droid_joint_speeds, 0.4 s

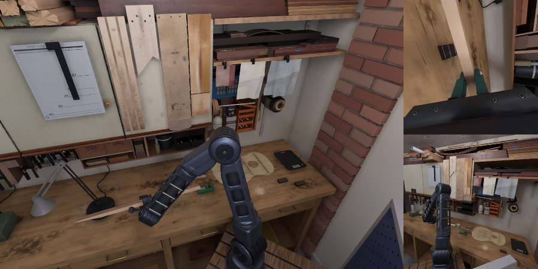R joints 17 14 43 134 88 -58 45, 712 -29 170, 62 -55 -55, 42 -36 84, 19. Camera 61 489 1138, 41 -72 -56, -87 -49 -1

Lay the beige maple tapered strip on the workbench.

[-0.31, 0.56, -0.03, -0.25, 0.08, -0.28, 0.24, 1.00]
